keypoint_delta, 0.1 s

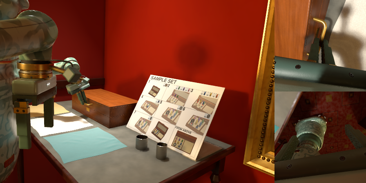R -209 191 465, 0 100 0, 1 0 -100, 110. L -281 306 1191, 26 94 22, -71 34 -62, 8. Base. Camera 1200, 1 19 98, 100 -5 0

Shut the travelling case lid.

R500500500 L500505500502500502496503496 B500500500
